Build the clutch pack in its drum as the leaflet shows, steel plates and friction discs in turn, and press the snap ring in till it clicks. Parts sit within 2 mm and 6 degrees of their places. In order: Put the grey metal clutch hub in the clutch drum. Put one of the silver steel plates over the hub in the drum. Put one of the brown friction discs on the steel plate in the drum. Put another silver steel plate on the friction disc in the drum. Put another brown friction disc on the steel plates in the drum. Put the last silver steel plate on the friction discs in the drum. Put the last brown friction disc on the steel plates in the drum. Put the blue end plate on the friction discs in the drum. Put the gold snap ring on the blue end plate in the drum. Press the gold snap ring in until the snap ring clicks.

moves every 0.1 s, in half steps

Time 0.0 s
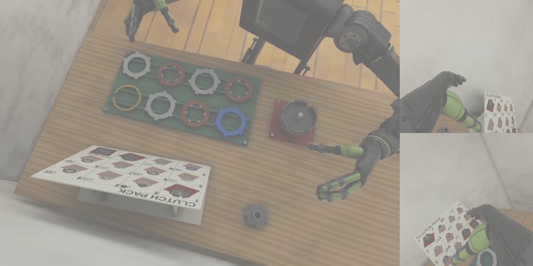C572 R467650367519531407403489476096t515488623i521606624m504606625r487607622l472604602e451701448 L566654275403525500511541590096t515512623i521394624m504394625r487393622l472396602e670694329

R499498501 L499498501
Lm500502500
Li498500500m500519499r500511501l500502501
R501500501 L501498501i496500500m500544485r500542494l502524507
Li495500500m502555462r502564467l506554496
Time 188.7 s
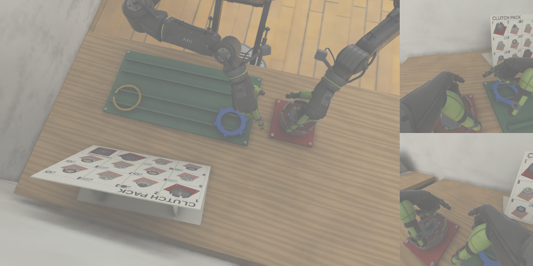C572 R543699329558581495492500400071t515488623i515606624m506544574r490541566l478539560e451663396 L566700327443582505509500600072t516512623i515395624m506456574r490460566l479461559e654659399

R406500496500480500500 L401498511501478502500
R408512496500482500500 L403510511501480502500
R412528496500486500500 L409526508500484500500e436524437
R424546498500490500500 L421546508500490500500
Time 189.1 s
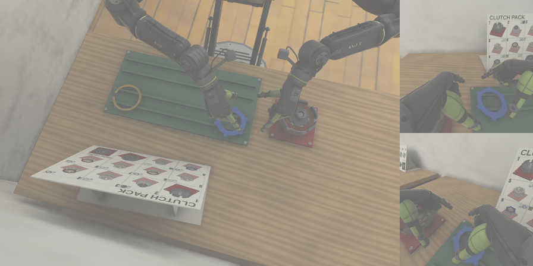C572 R524702328558581503505500400071t515488623i515606624m506544574r490541566l478539560e438665404 L545702329443582497495500600072t516512623i515395624m506456574r490460566l479461559e642664386

R440556500500494500500 L436556506500494500500
R460554501 L455552507
R475538501 L474538506
R487518501 L489520504
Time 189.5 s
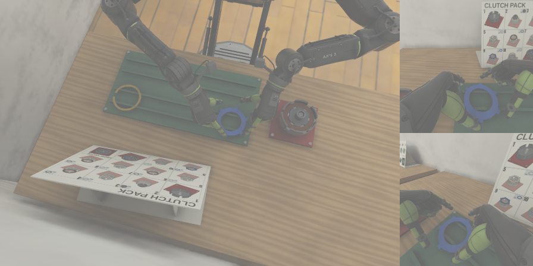C572 R514713328558581504508500400071t515488623i515606624m506544574r490541566l478539560e434671408 L535713329443582496493500600072t516512623i515395624m506456574r490460566l479461559e634671380

hold
R501498502
hold
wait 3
R501498504 L500496500
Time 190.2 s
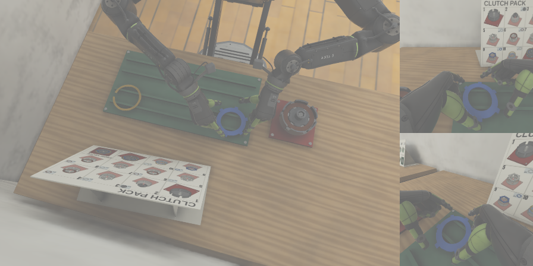C572 R514714328558581504507500400071t515488623i515606624m506544574r490541566l478539560e434671408 L534714329443582496493500600072t516512623i515395624m506456574r490460566l479461559e633672380

hold
L501498502
hold
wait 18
R496514500e502502499 L498518501
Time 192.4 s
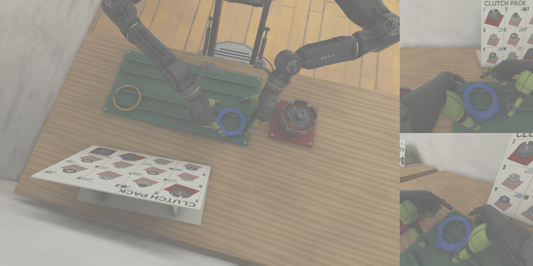C572 R514714328558581504508500400071t515488623i515606624m506544574r490541566l478539560e434671408 L535714329443582496493500600072t516512623i515395624m506456574r490460566l479461559e633672380

R492532497 L498536501
R499532498497500499500 L494536500
R507522502t500504501i500493502 L490522502t499494502i500506502
R506510504 L493510503t499491502i500511503m500500499r500500499l500500499
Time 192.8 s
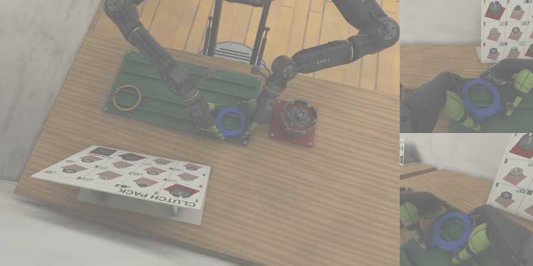C572 R514720327558581504508499400070t515489623i515604624m506544574r490541566l478539560e435674408 L533721329443582496493500600070t515511623i515396624m506456574r490460566l479461559e632675380

R501502504t500506501 Lt500495501i500505501m500500499r500499500l500501500
Rt500507502i500493502 Lt500494502i500508502r500500499
Rt500511503i500490503m500500497r500500497l501500498 Lt501491502i501510502m500500497r500500497l501500498
Rt501510503 L496498501
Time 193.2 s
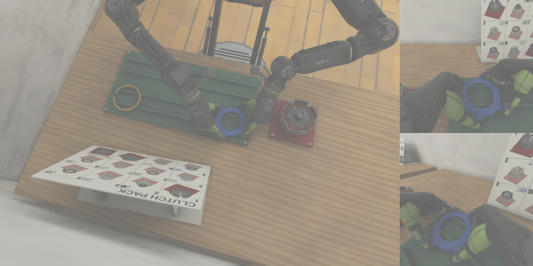C572 R514721327558581503507499400067t514491624i514602625m506544573r490541565l479539559e435674408 L533721329443582496493500600066t515509624i515398625m506456573r490460565l479461559e632675380

Ri501489502m500500497r500500497l501500497 Lt501490502i501511502m500500497r500500497l501499497
R505496502m500500497r500500497l501500497 L494494502m500500497r500500497l501500497
R508488503i501490502m500500497r500500497 L490486502498500501500m500500497
R508470503500498500500m500500497r500500497l500500498 L493468503i501509502m500500497r500500497l500500498e494482491
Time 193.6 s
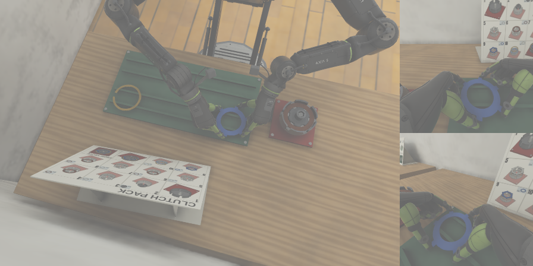C572 R514720327558581503507499400066t513491624i514601625m506544569r490540561l479539556e435674408 L533721329443582496492500600066t513509624i514399625m506456569r490460561l479461555e631675380

R510450504m500500497r500500497l500501498 L497448503
R521428505 L508430503t504490502m500500497r500499498l500499498
R529418503t504509503m500500497r499501498l500501498 L519418503
R532424505e512458482 L523424504
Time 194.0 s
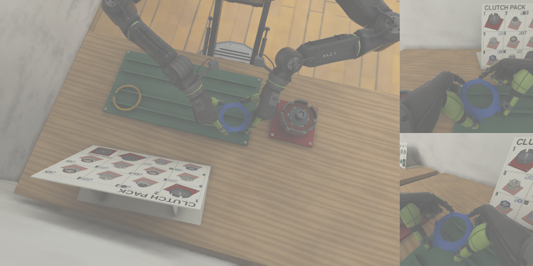C572 R517708327558581504508499400067t513491624i513602624m506544566r490541559l479540553e435668406 L535708329443582495492500600066t513509624i514399624m506456565r490459559l479460553e634669380

R527442504 L517440504m500499499r500499499l500499499
R519468503m500501499r500502499l500501499 L506466504t504492502i501508502m500499500l500499500
R508486503 Lt504493502i501507502m500500501r500499500
L494494502t504494502i501506502m500500502r500500502l500500502
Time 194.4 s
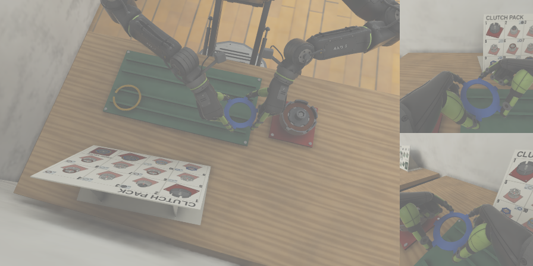C572 R520701327558582504508499400067t513491624i514602625m506544564r490542557l478541552e436664405 L539701329443582495492500600067t513509624i513398624m506456565r490458558l479459553e637665381

Lm500501503l500501502
R508494503 L497494503t505490502i502510502m500500502
R521494505500504500500 L512492502500504500500m500500499r499500499l501500500
R539494506500508500500 L528492500500508500500r499499498l500499499
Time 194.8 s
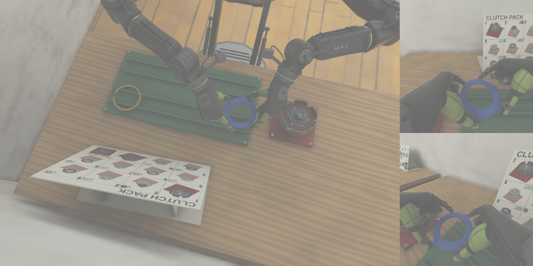C572 R521700327558582503507499400067t513491624i514601625m506545564r490543557l478541552e437663404 L540701329443582496493500600066t514508624i513399624m506456567r490459560l479460554e638665382

R561492508499510498500 L550492495498512501500l500499498
R577492510499514498500 L567494495499516503500t504492502i501508502
R591494511500518500500 L579494494501518502500t504493502i501506502l501500500
R595494512500518500500e570500466 L584492495500520500500t503494502i501505502m500500501r500501502l501501501
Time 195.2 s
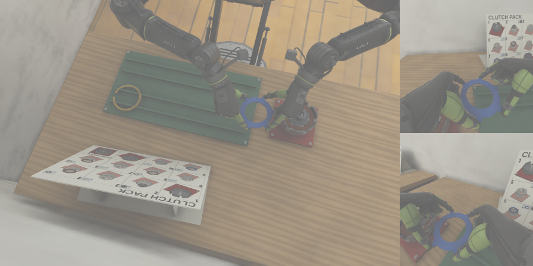C572 R535700328558582497496500400067t513491624i514601625m506545564r490543557l478541552e446664399 L554701328443582502503500600067t514509623i513399624m506456566r490458558l478459553e648662392

R597492511499518498500e577500467 L586490494498520501500t503494502m500500502l501501502
R597492511499520498500e586498468 L585490492498520501500t504490503i502508502
R597494511500520500500e594502471 L583492493500522500500t505489503i502509502
R596492509500520500500e598498476 L583490493501522502500m500500499r500499499l500499499
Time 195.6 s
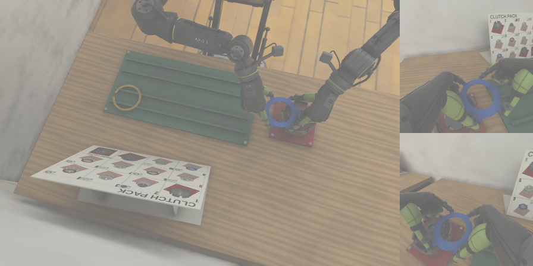C572 R555699329556582490482500402067t513491624i514602625m506545564r490543557l478541552e463663393 L573700326444582511518499598067t513510624i513400625m506456568r490459560l479460555e656659402

R590492509499518498500e597500483 L576492496499518503500m500500498r500499498l500499498
R579498509497514499500e586498489 L563498496498516501500m500500497
R552508507497510499500e559502496 L538508498
R526518505e532512500 L513518501500506500500r500500499
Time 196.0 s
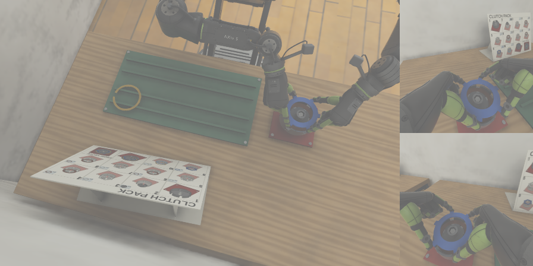C572 R570700330555582483471500404067t513491624i513602624m506545564r490543557l478541552e478663390 L588701325445582517529500596067t513510624i513400625m506456565r490458558l478459553e658659407

R510512504 L499512503
hold
hold
hold
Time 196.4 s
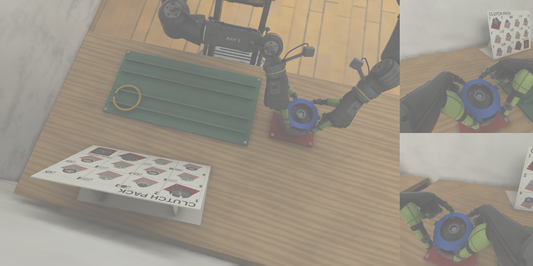C572 R570702330555582483470500405067t513491624i513602624m506545564r490543557l478541552e480665391 L588703325446582517530500595067t514509624i513400625m506456565r490458558l478459553e658659407

R506502504 L495500504
R504508505499500496500 L493506505499500498500
R504512505 L493510505
R504510505500498496500 L493510505
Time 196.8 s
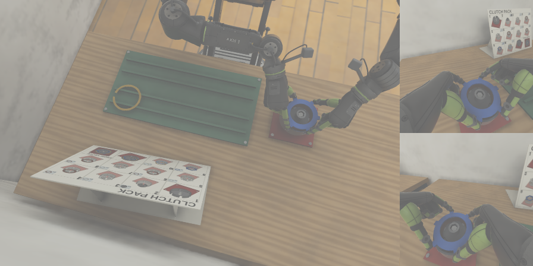C572 R571705330555581482470500405067t513491624i513602624m506545564r490543557l478541552e479666391 L588705325446583517530499595067t514509624i513399625m506456565r490458558l478459553e658659407

R504510505 L493510505
R503510503499498498500 L493508505
R503506501497494499500 L493504505500496500500
R503500501499492498500 L493500505500492500500
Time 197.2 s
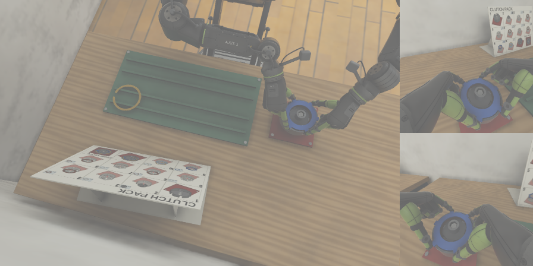C572 R571707330556581483471500404067t513491624i513602624m506545564r490543557l478541552e479668391 L588708326446583517529499596067t514509624i513399625m506456565r490458558l478459553e658660407

R503498503500498500500 L493500505498498501500
R507498506500506500500 L494500500498508501500
R507498506499510498500 L493500498500510500500
R505498507499508498500 L492500501500508500500
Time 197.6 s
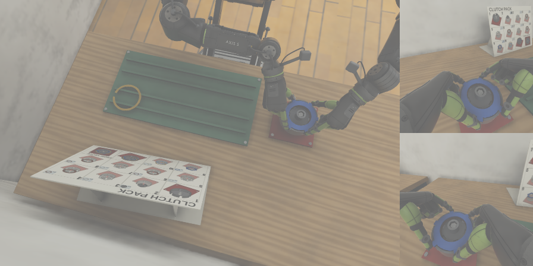C572 R570708330556581481468500405067t513491624i513602624m506545564r490543557l478541552e480669391 L588708325447583518531500595067t515509624i514400625m506456565r490458558l478459553e658660406

R504500505499500498500 L493500503500502500500
R503502503500494500500t504507502i501492502 L494502507500496500500t502492502i500506501
R501502504500494500500t501502501i500497501 L498500505t500497501i500502501
R496498506t500499500i500501500 L503498503t500501500i500499500
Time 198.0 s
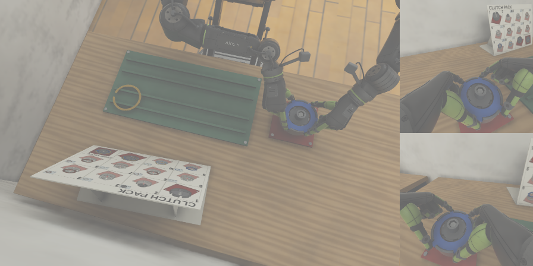C572 R570709330556581482470500405067t513491624i513602624m506545564r490543557l478541552e479669391 L588709326447583517530499595067t514509624i513399625m506456565r490458558l478459553e658660406

R491496506t499497499i500503499 L506496500500498500500t501503499i501497500
R489492504i500504499 L510492498t501504499i501496499
R487474505e488480498 L511472500i501495498m500500501r500500501l500500501
R489456504t501499500i501502500m500499504r500498503l500498502 L509454501t501501500i501497499m500501505r500500502l500501504
